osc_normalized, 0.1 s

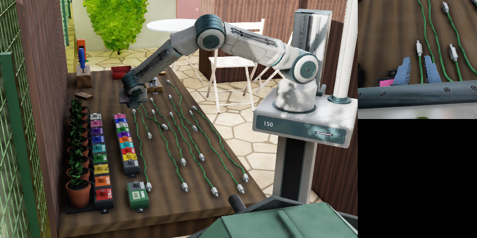R 206 -638 62, -61 -41 -68, -56 83 0, 25. Base. Camera 1598 255 699, -83 -40 -39, -44 90 0

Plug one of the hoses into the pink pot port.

[-0.060, -0.040, -0.037, -0.001, 0.000, 0.012, 0.56, 0.000, 0.000, 0.000]
